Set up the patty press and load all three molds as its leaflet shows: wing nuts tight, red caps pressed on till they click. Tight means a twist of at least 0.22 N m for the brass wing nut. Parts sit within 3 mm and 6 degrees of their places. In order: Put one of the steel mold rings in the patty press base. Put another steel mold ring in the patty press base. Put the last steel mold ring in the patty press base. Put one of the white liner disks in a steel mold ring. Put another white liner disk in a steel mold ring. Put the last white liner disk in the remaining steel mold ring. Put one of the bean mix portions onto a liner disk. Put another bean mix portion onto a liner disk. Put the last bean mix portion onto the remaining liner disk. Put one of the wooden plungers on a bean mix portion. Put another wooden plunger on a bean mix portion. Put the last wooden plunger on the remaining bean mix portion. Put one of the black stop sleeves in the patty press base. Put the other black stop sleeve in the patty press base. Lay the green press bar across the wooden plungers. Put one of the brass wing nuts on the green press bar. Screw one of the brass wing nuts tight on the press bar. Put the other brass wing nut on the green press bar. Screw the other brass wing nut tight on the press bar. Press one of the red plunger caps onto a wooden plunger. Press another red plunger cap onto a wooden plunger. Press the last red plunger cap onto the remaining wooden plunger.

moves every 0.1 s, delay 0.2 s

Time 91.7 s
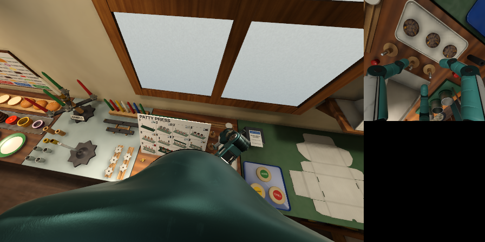C559 R567678319500600499485499401075t500454653i539523652m460523652e518642261

R530507541501503499500
R531507541501503499500
R530507540501503499500
R529507537501503499500
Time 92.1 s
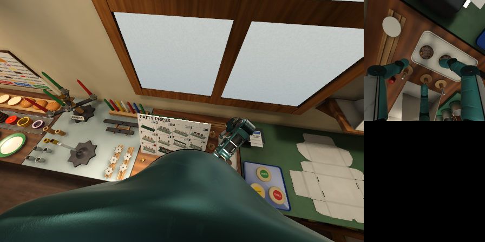C559 R578680336499600499481499402075t500454653i539523652m460523652e528638272

R524507530501503499500
R517505523
R509503511
hold
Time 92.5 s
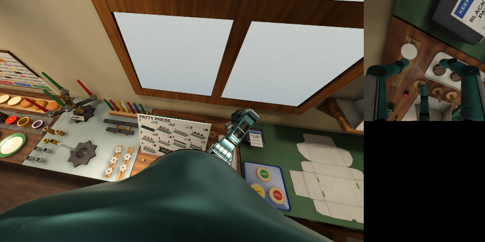C559 R590683351499600499476499403075t500454653i539523652m460523652e539627285

R501500499
hold
hold
R500501500
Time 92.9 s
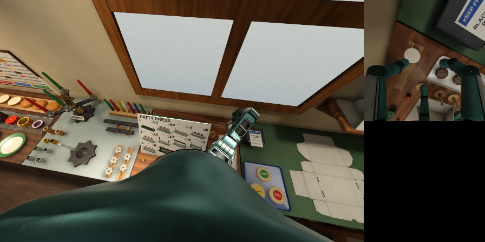C559 R591684353500600500476500403075t500454653i539523652m460523652e542624288

R500506500e500505500
R500513500e500513500
R500519500e500519500
R500521500e500521500
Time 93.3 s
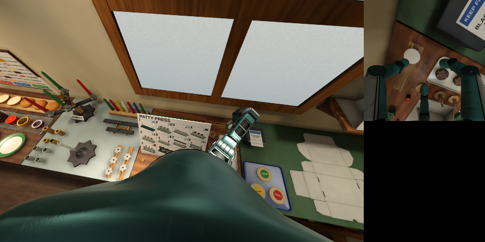C559 R591684353500600500476500403075t500454653i539523652m460523652e542623288

R500517500e500519500
R500510500e500512500
hold
hold
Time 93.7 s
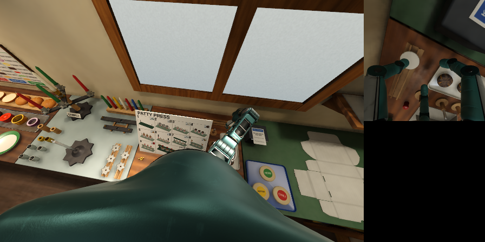C559 R591684353500600500476500403075t500454653i539523652m460523652e542624288

hold
hold
R503502505500503500500
R506503510500505500500
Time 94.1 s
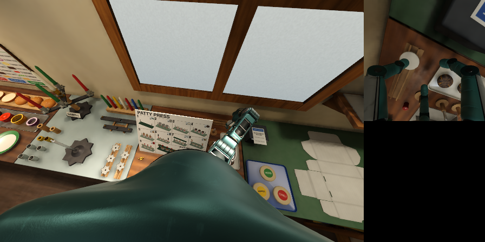C559 R591684353500600500476500403075t500454653i539523652m460523652e542624288

R508504514500504500500
R508506515500504500500
R505510510
R502514505
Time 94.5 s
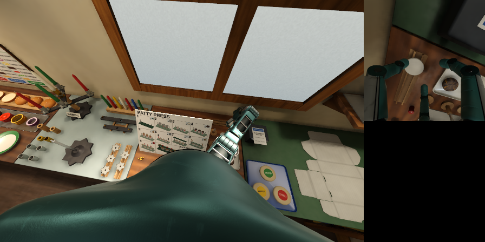C559 R595686358500600500470500405075t500454653i539523652m460523652e545618294

R501513502
R500510500
R500506500
R500502500
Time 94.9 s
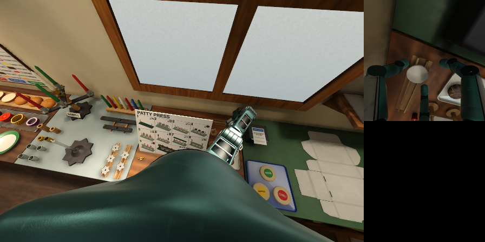C559 R595691360500600500469500405075t500454653i539523652m460523652e547614296

hold
hold
Rt500503500i498499500m502499500
Rt500509500i493496500m507496500
Rt500512500i490494500m510494500
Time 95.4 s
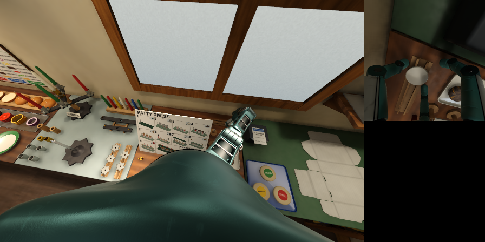C559 R595692360500600500469500405075t500454653i539523652m460523652e548614296

Rt500502500i497498500m503498500
Rt500506498i492496498m508496498
Rt500508497i490494497m511494497
R500499500t500510498i489494497m511493497
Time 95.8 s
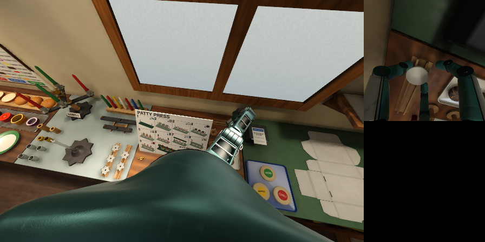C559 R595692360500600500469500405059t500462653i531518652m467519652e548614296

R498491498t500509498m511493497
R496483494t500509498i496498499
R492479486
R487479480500499500500
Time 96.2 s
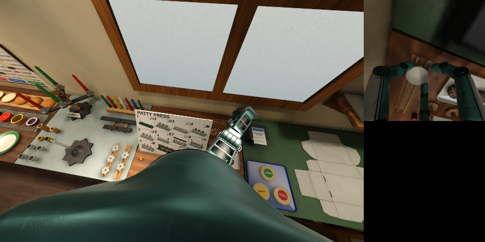C559 R594688358500600500469500405048t500464652i521512649m468518652e545618293

R482485479499494500500
R479491480499489501500
R480494483499488501500
R483496486500490501500
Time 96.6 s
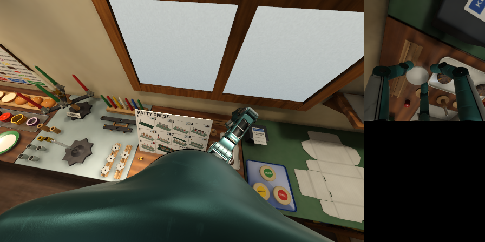C559 R588681351501600500475500403048t500464652i520512649m468518652e540626287

R490498492500494501500
hold
hold
R500500500
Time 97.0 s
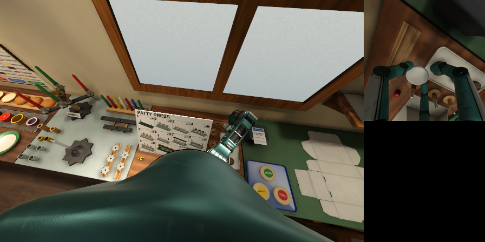C559 R582680346500600500487500401048t500464652i520512649m468518652e535631281

hold
B499500500
B491500500
B476500500
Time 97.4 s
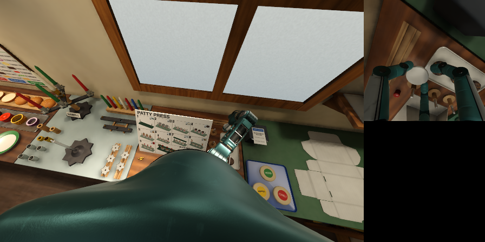C559 R582680346500600500487500401048t500464652i520512649m468518652e535631281

B461500500
B452500500
B450500500
B454500500
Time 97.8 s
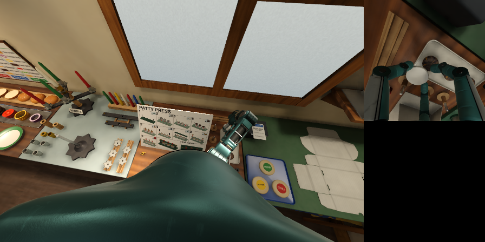C559 R582680345499600499487499401048t500464652i520512649m468518652e535631282

B466500500
B482500500
hold
hold
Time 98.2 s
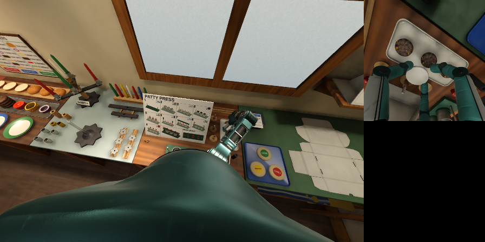C559 R583679347500600500487500401048t500464652i520512649m468518652e536631283

hold
hold
hold
hold
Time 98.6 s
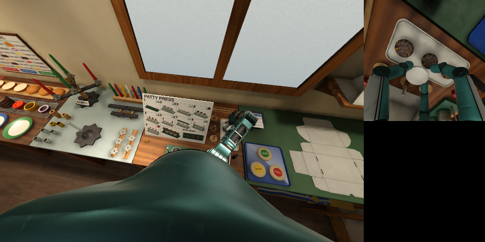C559 R582680345500600500487499401048t500464652i520512649m468518652e535631280

hold
hold
hold
R499499498500499500500
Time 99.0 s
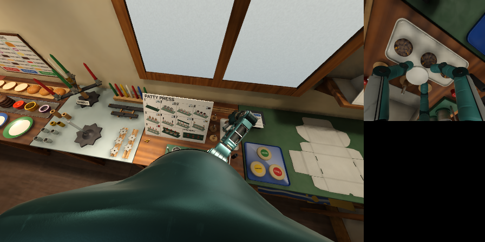C559 R582680346500600500487500401048t500464652i520512649m468518652e535631281

R492497492500496500500
R483495486500491500500
R476493480500487500500
R470492475500484501500
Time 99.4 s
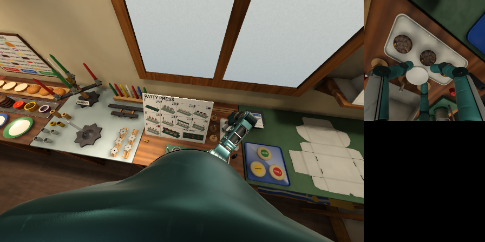C559 R580679344500600500492500400048t500464652i520512649m468518652e534632280

R468492473500482501500
R467492473500482500500
R466494473500482500500
R465496474500482501500
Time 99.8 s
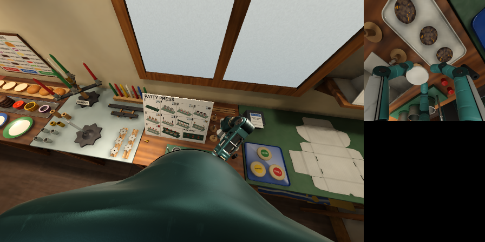C559 R565675331500600501520501402048t500464652i520512649m468518652e525639269

R464498476500482501500
R463499478499482501500
R462501480499483501500
R461502482499483500500
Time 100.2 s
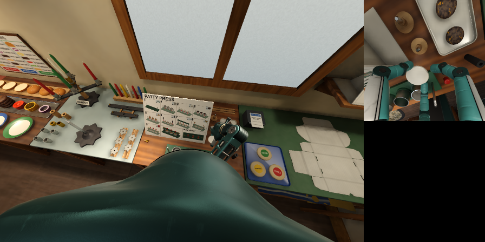C559 R549674321500600501546501411048t500464652i520512649m468518652e516643260

R460502483499482500500
R460503483499482500500
R460503483500483501500
R462504484500484501500
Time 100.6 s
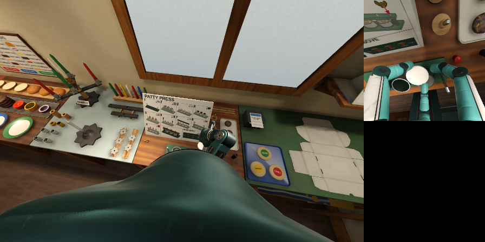C559 R534674314501600500565500424048t500464652i520512649m468518652e509644254

R469505487499486500500
R478504490499490501500
R489502495500495501500
R497501499
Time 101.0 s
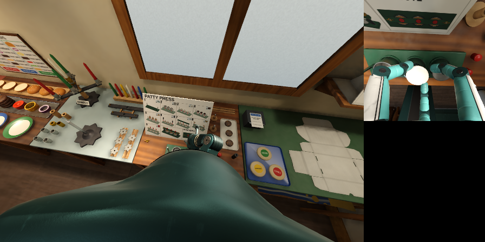C559 R518676307501600500582499442048t500464652i520512649m468518652e502645244

hold
hold
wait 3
R499504500500500501500
R498508500499500502500
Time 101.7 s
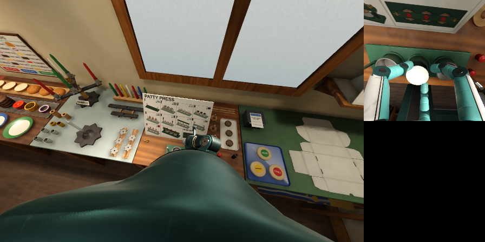C559 R517677306500600500582500443048t500464652i520512649m468518652e501645244

R499509500
R500507500
hold
Rm512494497
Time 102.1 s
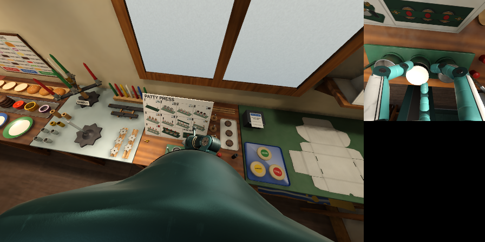C559 R516679306498600499582501443048t500464652i520512649m468518652e501645243

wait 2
Rt500504499m506497499
Rt500501500m500500499
Rt500499500i501501500m499500500
Rt500498500i502501500m499501500
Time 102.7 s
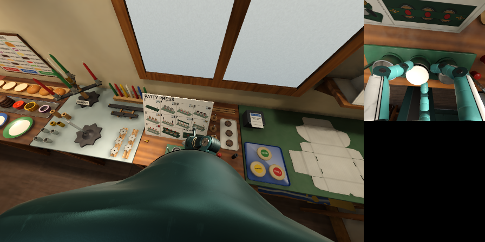C559 R516680306498600499582501443048t500464652i520512649m468518652e501645243

Rt500498500i503502500m499501500
Rt500497500i503502500m498501500
Rt500492500i513508502m493504500
Ri515509503
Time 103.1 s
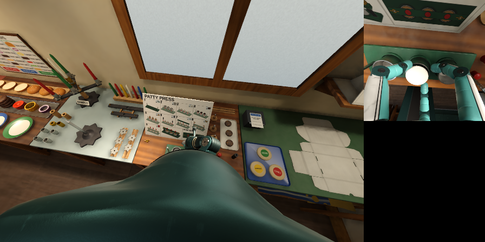C559 R516680306498600499582501443053t500461652i522513649m466520652e501645243

Ri513508502m496502500
Rt500499500i508504501
hold
hold
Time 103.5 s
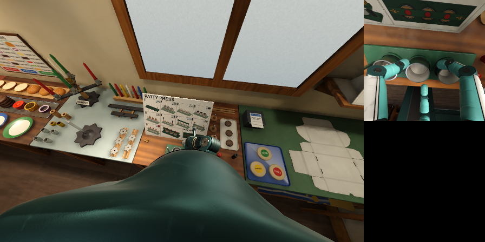C559 R516680306498600499582501443072t500454652i536521652m460523652e501645243

hold
hold
R507492504500503500500t500502500i498499500m502499500
R516485509500507500500t500506499i493496499m507496499
R529486515499511501500t500502500i498499500m502499500
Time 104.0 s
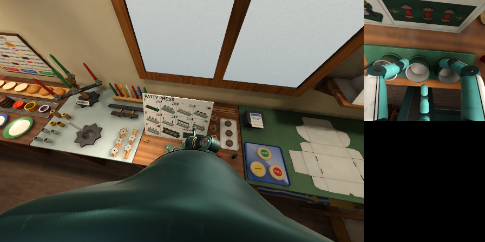C559 R518679307498600499581501442074t500454652i539522652m461523652e501645244

R539492519499515501500t500499500i501501500m499500500
R546494519499517500500i503502501
R548495517499517500500
R548496514498516500500
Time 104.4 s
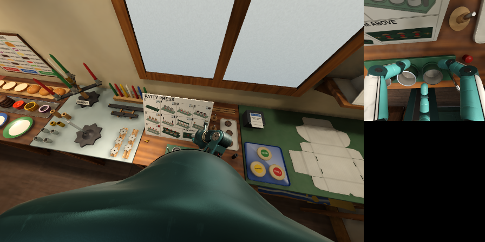C559 R531675313497600499570501428070t500456652i537521652m463521652e507645252

R548497513498515500500
R549499515498514500500
R548502518498513500500
R544508522498512500500
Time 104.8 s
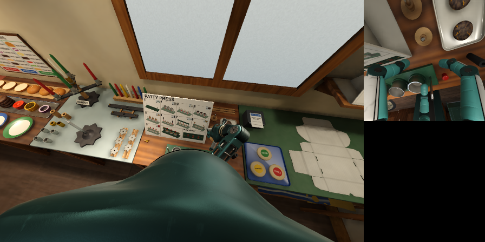C559 R552673320495600497550500414072t500456652i538522652m462522652e519642263

R541513525498511501500
R537516528497510501500
R532518530498509500500
R524517526499507499500
